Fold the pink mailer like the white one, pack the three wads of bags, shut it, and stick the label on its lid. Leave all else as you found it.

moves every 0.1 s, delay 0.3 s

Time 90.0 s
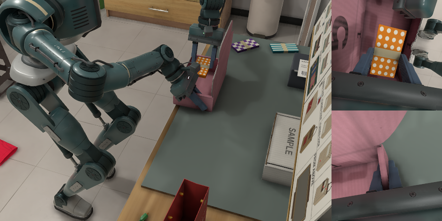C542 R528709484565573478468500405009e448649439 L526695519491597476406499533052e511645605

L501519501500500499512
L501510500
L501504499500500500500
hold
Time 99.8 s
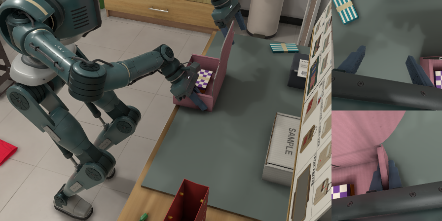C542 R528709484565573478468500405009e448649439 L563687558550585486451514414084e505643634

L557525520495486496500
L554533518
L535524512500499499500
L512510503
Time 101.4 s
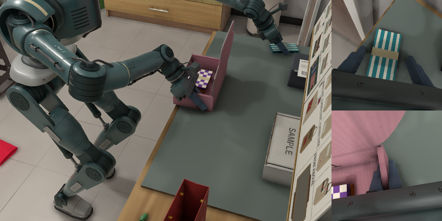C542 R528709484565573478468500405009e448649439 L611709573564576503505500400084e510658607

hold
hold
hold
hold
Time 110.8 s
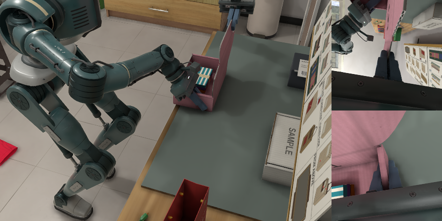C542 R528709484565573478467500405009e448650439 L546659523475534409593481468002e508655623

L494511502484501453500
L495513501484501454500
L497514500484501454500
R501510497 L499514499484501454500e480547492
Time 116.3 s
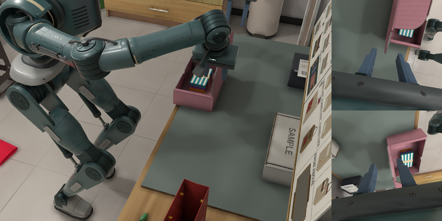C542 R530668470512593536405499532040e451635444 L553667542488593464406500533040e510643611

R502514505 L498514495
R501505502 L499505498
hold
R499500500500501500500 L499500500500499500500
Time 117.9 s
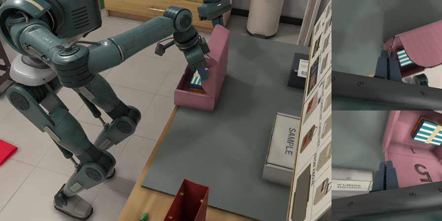C542 R525678483541591502491501600002e443634436 L542678537531591473432502427002e509648622

R488516508495515474500 L484516499486486476500
R488518506493507473500 L485519502488495474500
R489519504491502474500 L487520504490499475500
R491520504491501476500e514514512 L489520504491500476500e496523503
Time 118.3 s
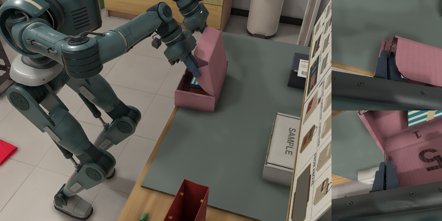C542 R521682489559577475543496590002e447633440 L536681534562577484478497403002e509650617

R493519504492500479500e524483530 L491519503492501479500e496520500
R495516502492500484500e532454551 L493516502494502483500
R497512499493500488500e530453560 L495513501496502487500
R500506498495500494500e517473540 L497508500498502493500
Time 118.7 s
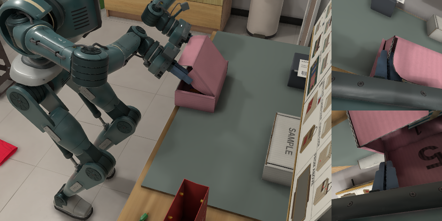C542 R516689491583544465545488589002e451640443 L531688535587543477480489403002e508660618

Re505491515 L498504500
hold
hold
L498503500503502500524
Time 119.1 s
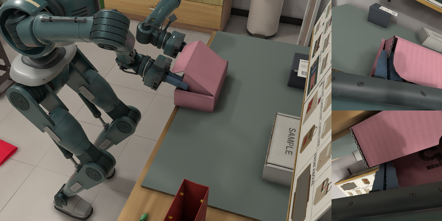C542 R514694492590522463540486590002e462626462 L529692536594522474476487404003e507666617

L499503501504504500500
L501501501503503499500
L499500501
L489497504
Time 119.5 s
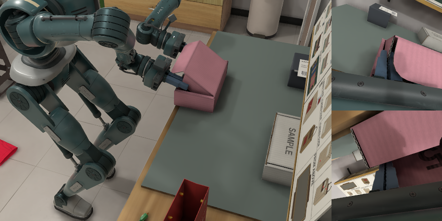C542 R514694492590523463540487591002e462625463 L529693536594522473475489404008e507666618

L479494509
L481494514e499499505
L491497518500499500500
L503497524500494500500
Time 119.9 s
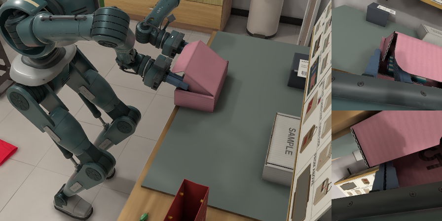C542 R514694492590523463540487591002e462625462 L526692537593522471473491404027e507665619

L510496527503491501524
L512492520517502505500e498476524
L510488511532516510500e497455532
L508485505539524513500e494446533
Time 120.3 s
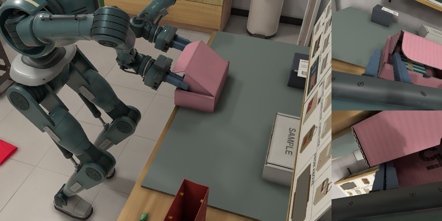C542 R514694492590523463541488590002e462625463 L522690544594522474476491403027e506665623

Re500501499 L507486503539525514500e491449525
L506486502540526514500
L504485500540527514500
L502481496537530514500
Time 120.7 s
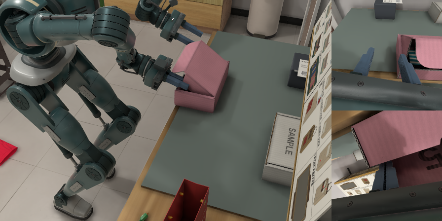C542 R514694492590523463541488590002e462625463 L526686550586543473460524412051e504650635

L500478492534533514500
L496479486531535513500
L493482479528533513500
L489487464522527512500
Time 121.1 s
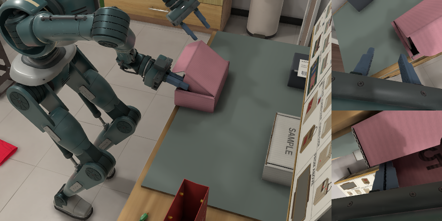C542 R514694492590523463541488590002e462625462 L528679550563573476425551458051e502632637

L486496451514519510500e510487441
L484512449509512507500e508497442
R500501499500500500524 L486523457505507505500e506506452
R500501499498498500500e500496503 L491524474502504503500
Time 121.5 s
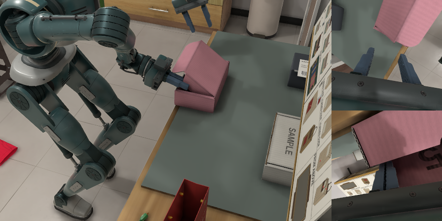C542 R514694492590523462541488590002e462625462 L525670540538591486410541516051e504622623

R500501498497497501500e500492506 L497517491
R500500500497498501500 L499509500
R498499501 L500504501
R487497504
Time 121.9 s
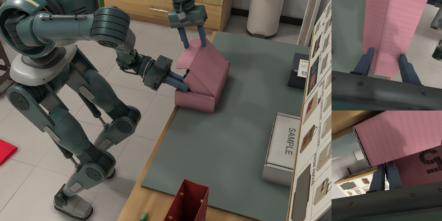C542 R514694491590523463540489591013e462624463 L520677523529595490410530531051e507623603

R477494507
R476494502
R482496493500501500500e497496497
R487497480500506500500
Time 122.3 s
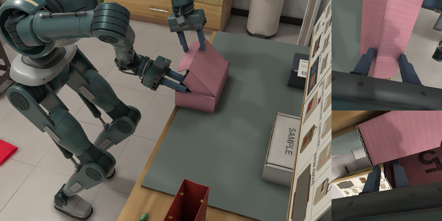C542 R512693492590523464539492592026e462623464 L520679522529595489410531532051e507624603

R492496471501509502540
R500496472507504511540
R507494478513496521540e444472445
R510492483517491525540e429483436
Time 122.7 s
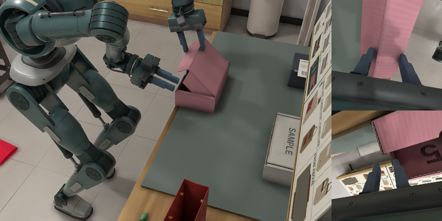C542 R504691489589523461542492591026e460622462 L520679522529595489410531531051e507624603

R510492486517489524540e433498447
R511492488517489523532e445503462
R510492489516490522500e461507475
R513492489514491522500e481508487
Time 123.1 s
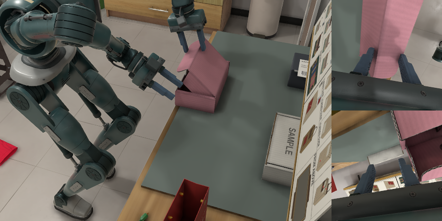C542 R506689479580550468543489590053e441614442 L520680522529595489410531531051e507624603

R520493490512492523500e503510497
R526493494509492523500e522513505
R535496502503494520500
R544498510495496517500
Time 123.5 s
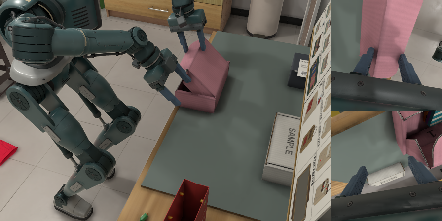C542 R510685473562578492535481592085e424616431 L520680522529595489410531531051e507624603

R550500517491498515500
R549501522490499513500
R542505532493499509500
R532510542
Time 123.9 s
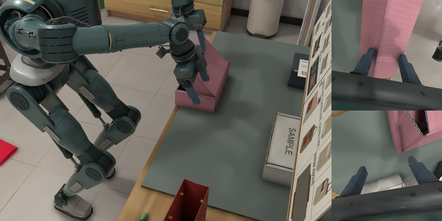C542 R525683473536593500533487593085e440619439 L520679522529595489410531531051e507624603

R527514548
R524517548499500500500
R517530538500500502500
R508543523501500503500
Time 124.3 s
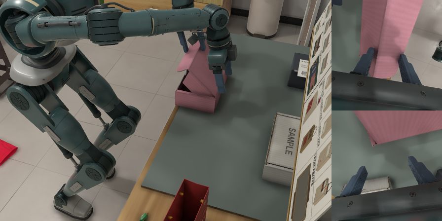C542 R543685486523597492532500595085e461623462 L520680522529595489410531531051e507624603

R498536511502501505500
R490518506503500507500
R487504504502500506500
R488501503502500505500
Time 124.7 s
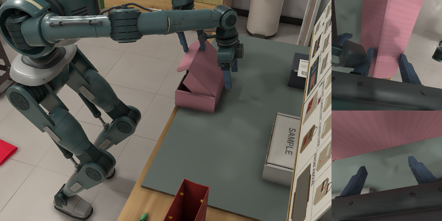C542 R550697502520598493532501595085e470634479 L520679523529595489410531531051e507624603

R493499502501500503500
R497499501
hold
hold
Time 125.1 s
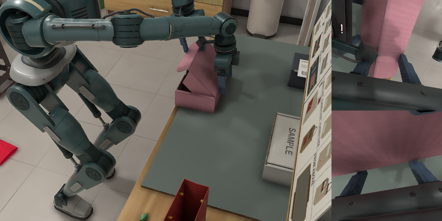C542 R545702504511599496533500594085e470636479 L520680523529595489410531531051e507624603

L501506499499500497500
L501512499498500494494
L501516500498500492500
L502516500498500492490
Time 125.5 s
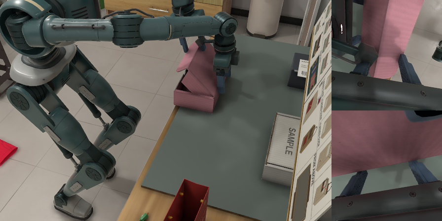C542 R545702505510599496533500594085e470636479 L520680523529595489410530531051e507624603

L503514500498500495500
L504514499
L503512500
L501512500
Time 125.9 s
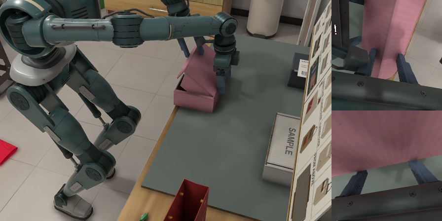C542 R545702505510599496533500594085e470636479 L520684522538591487414541530040e508625604

L499511501500500500497
L498510501
L497509502
L496509502
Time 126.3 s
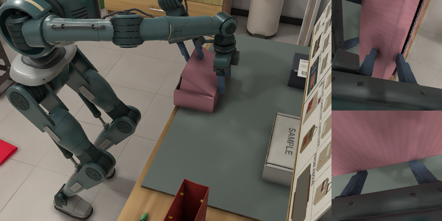C542 R545702505510599496533500594085e470636479 L520689522540591486414542530040e508627604

hold
L499503501501500501496
L499502501501500501509
hold
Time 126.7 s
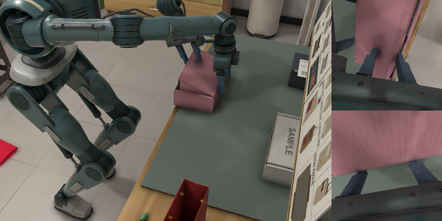C542 R545702505510599496533500594084e470636479 L519692522540590485415543529039e509629604

hold
hold
hold
R500500500 L500500500500500500500
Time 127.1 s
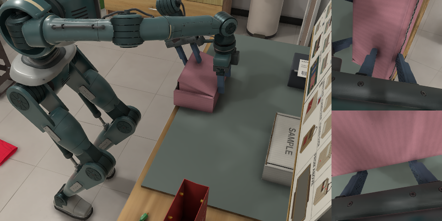C542 R544702505510599496533500594084e470636479 L519692523540591486414542530039e509629603

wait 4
L500501501501500502519
L499502501502500504500
L496503502503500507500
L494503502503500510500
L494506502503500509500
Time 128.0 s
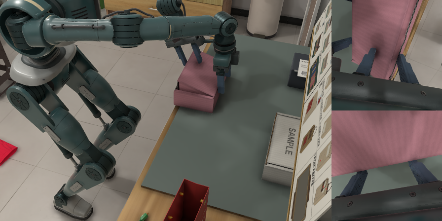C542 R544702505510599496533500594084e470636479 L519693523538591487414541530049e509629603

L495511502503500508500
L496513501
L497513501
L498513501
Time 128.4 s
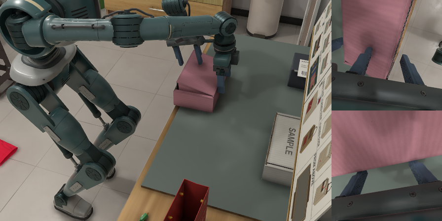C542 R544702505510599496533500594085e470636479 L517694524527596490410529532058e509631603

L499513501
L499510501
hold
hold
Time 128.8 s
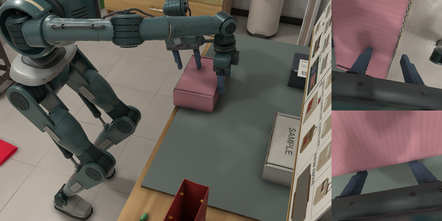C542 R544702505510599496533500595085e470636479 L516699524525596491409527532059e509633602

R504495499 L498493501
R507487498 L498481501
R505478499 L500472500e497484501
R502471500 L502469501500500501468
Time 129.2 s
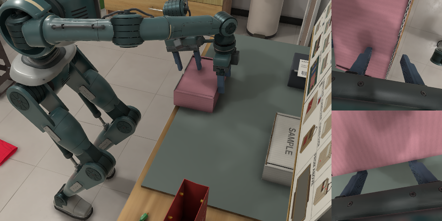C542 R545702505510599496533500594085e470636479 L516699524526596491409527531059e510634602

R501467499 L513463507
R498469497500500500460 L527460515500500499500
R485478480501500502460 L540470515497502492500
R472486461501500504460 L549483511493504485500
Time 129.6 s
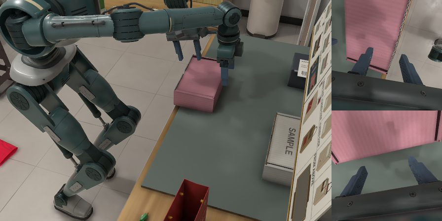C542 R546692504510599496533500594085e470633481 L517687524524597491409526532050e509629603

R464489450502501505460 L556494504491504481500e499504520
R463490451502500505460 L559498499491504480500e500507514
R463490450502500505460 L563498492491505480500e502510504
R466492454502500505460 L566498485491505480500e504513495
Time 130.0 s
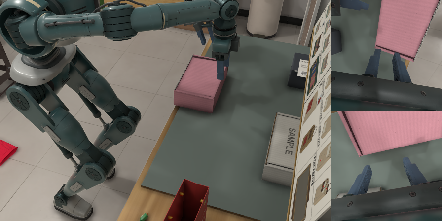C542 R539683493507600497533500594060e466626472 L534676530537592484415540533026e507626612

R479495470501500503463 L570499477491505479500e505516486
R492499489 L572499472491505480500e506519475
L572499469491505481500e505522467
L568498467492504481500e503524458
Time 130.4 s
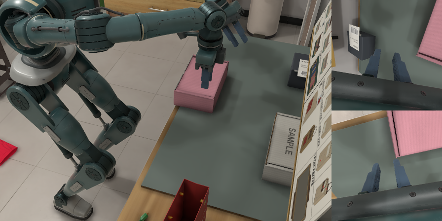C542 R524679474501600500533499594024e454622452 L562675526560575470432567531026e508630615

L544499476494503487500e501517468
L518499489497501494500e500508485
hold
hold
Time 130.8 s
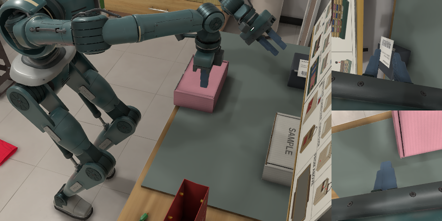C542 R524679473500600500533500594000e452622450 L591675513574553459454585526026e510638601

hold
hold
L504516498496500493500
L507532496493500487500
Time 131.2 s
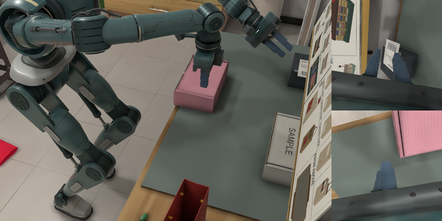C542 R524679473500600500533500594000e452622450 L593674512576550458456586525026e510640598

L508540495491501485500e499543500
L507535495491501485500
L508529494492501487500
L516518491496500492500
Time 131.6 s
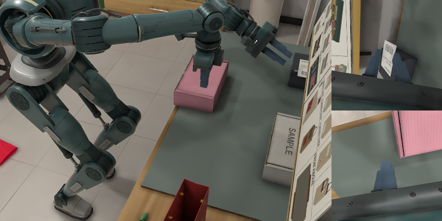C542 R524679473500600500533500594000e452622450 L595683511581538456467592519026e510647598

L525504487499500496500
L526496484500500498474
L520497488
L512499493
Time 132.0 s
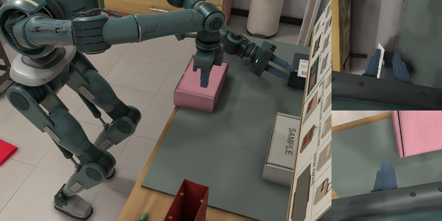C542 R524679473500600500533500594000e452622450 L601693508585522452481598510026e508664593

L505500498500500500500
hold
hold
hold
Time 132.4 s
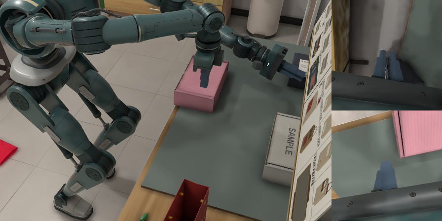C542 R524679473500600500533500594000e452622450 L608693504585521452482598510002e502665574

hold
hold
hold
L501499501
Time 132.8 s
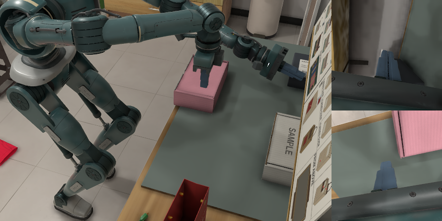C542 R524679473500600500533500594000e452622450 L608693504585521452482598510000e501665573

hold
hold
hold
hold
hold
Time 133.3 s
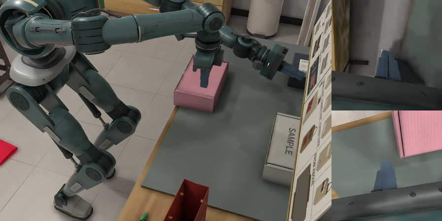C542 R523679473500600500533500594000e452622450 L608693504585521452482598510000e502665573

L500498498
L499497495
L497496492
L496496491
L493497497
L489498504
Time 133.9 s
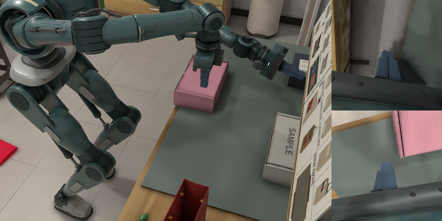C542 R524679473500600500533500594000e452622450 L608692504585521453482598510000e501664572

L487498510
L486497508
L486497507
L484495508
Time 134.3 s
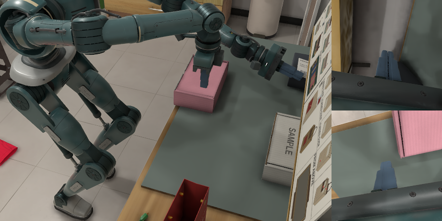C542 R524679473500600500533500594000e452622450 L605691502585521452482598511000e504663578

L480488512e507490533
L481478511e507484529
L489466506e506477517
L491468509
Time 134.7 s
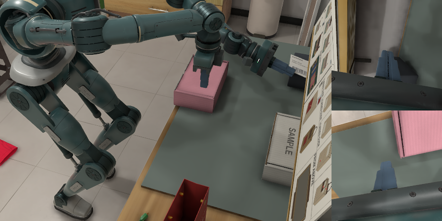C542 R524679473500600500533500594000e452622450 L599689506585521452482598510000e508663591

L481484525500500501500
L470501538
L465506540500500501500
L462506532e493501542
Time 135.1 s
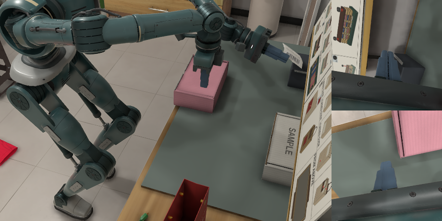C542 R524679473500600500533500594000e452622450 L593677510585521452482598510000e510654601

L459506525e492499536
R506494508 L456506515500500501500e493502525
R520483526 L452506505e495507514
R527478544 L448506494e499507501
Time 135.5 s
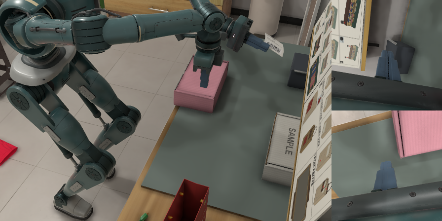C542 R524679473500600500533500594000e452622450 L578678525585522452481598511000e508654622

R524482551 L446506484500500500500
R515491554 L440506472
R504502557 L437506463501500501500
R494513560 L437505457e506514442
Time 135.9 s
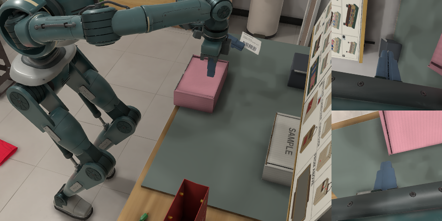C542 R530673483500600500533500594000e459620460 L558680528585523453480597511000e506656628

R485523562 L435505452e501514431
R483524553 L444504459e496513438
R490513527 L471502479
L492501494
